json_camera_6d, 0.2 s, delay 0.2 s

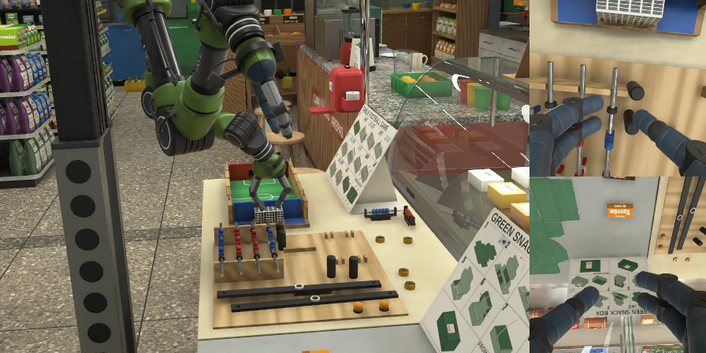R 30 -86 1090, 38 86 33, -15 -30 94, 36, tips 0 -27 145, 12 26 147, -12 26 147. L 14 76 1824, 3 91 41, 100 -6 6, 29, tips 0 23 145, 12 -22 147, -12 -23 147. Base. Camera 1559, -4 -95 -31
{"right": {"position": [0.030, -0.086, 1.090], "rotation": [-0.914, 0.405, -0.012, -0.145, -0.300, 0.943], "gripper": 0.036, "thumb": [0.000, -0.027, 0.145], "index": [0.012, 0.026, 0.147], "middle": [-0.012, 0.026, 0.147]}, "left": {"position": [0.014, 0.076, 1.824], "rotation": [-0.080, -0.406, 0.910, 0.996, -0.056, 0.063], "gripper": 0.029, "thumb": [0.000, 0.023, 0.145], "index": [0.012, -0.022, 0.147], "middle": [-0.012, -0.023, 0.147]}, "base": [0.000, 0.000, 0.000]}

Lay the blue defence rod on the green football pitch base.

{"right": {"position": [0.031, -0.085, 1.090], "rotation": [-0.914, 0.405, -0.012, -0.146, -0.300, 0.943], "gripper": 0.035, "thumb": [0.000, -0.027, 0.145], "index": [0.012, 0.026, 0.147], "middle": [-0.012, 0.026, 0.147]}, "left": {"position": [0.016, 0.097, 1.747], "rotation": [-0.078, -0.352, 0.933, 0.997, -0.047, 0.066], "gripper": 0.020, "thumb": [0.000, 0.019, 0.145], "index": [0.012, -0.018, 0.146], "middle": [-0.012, -0.017, 0.146]}, "base": [0.000, 0.000, 0.000]}
